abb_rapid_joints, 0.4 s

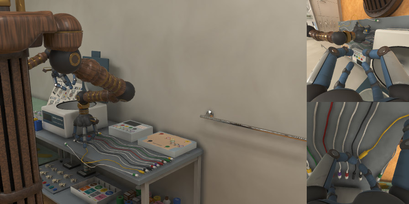R joints -6 63 -98 82 64 -80 -50, 488 247 22, -1 -1 -100, -80 60 1, 12, tips 0 -16 163, 146 0 157, 0 15 163, -144 0 159. L joints 89 62 -72 104 111 -102 -26, 523 446 348, -1 -71 -71, -70 50 -50, 44, tips 0 32 179, 32 0 178, 0 -32 179, -32 0 178. Torso joints 432. Base. Camera -650 -1413 755, 71 66 -24, 68 -73 -1
T_ROB_R: MoveAbsJ [-6.0,62.6,-97.7,82.3,63.8,-79.7,-50.4], vmax, fine, tool0;
T_ROB_R: g_MoveTo 11.9;
T_ROB_R: Set_thumb [0.0,-16.2,162.9];
T_ROB_R: Set_index [145.9,0.0,157.3];
T_ROB_R: Set_middle [0.1,15.3,162.7];
T_ROB_R: Set_ring [-143.9,-0.1,159.5];
T_ROB_L: MoveAbsJ [88.7,62.2,-71.9,103.6,111.1,-101.9,-25.7], vmax, fine, tool0;
T_ROB_L: g_MoveTo 44.4;
T_ROB_L: Set_thumb [0.0,32.0,178.6];
T_ROB_L: Set_index [31.9,0.0,178.5];
T_ROB_L: Set_middle [0.0,-32.0,178.6];
T_ROB_L: Set_ring [-31.9,0.0,178.5];
Set_torso [432.3];
Set_base [0.0,0.0,0.0];

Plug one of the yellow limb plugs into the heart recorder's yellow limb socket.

T_ROB_R: MoveAbsJ [-6.3,61.4,-98.3,81.0,62.3,-78.2,-50.8], vmax, fine, tool0;
T_ROB_R: g_MoveTo 11.8;
T_ROB_R: Set_thumb [0.0,-16.2,163.0];
T_ROB_R: Set_index [145.8,-0.7,157.3];
T_ROB_R: Set_middle [0.2,15.6,162.5];
T_ROB_R: Set_ring [-146.7,-0.1,156.8];
T_ROB_L: g_MoveTo 44.5;
T_ROB_L: Set_thumb [0.0,31.2,177.8];
T_ROB_L: Set_index [32.0,0.0,178.5];
T_ROB_L: Set_middle [0.0,-32.1,178.3];
T_ROB_L: Set_ring [-32.1,0.0,178.5];
Set_base [0.3,0.2,0.0];
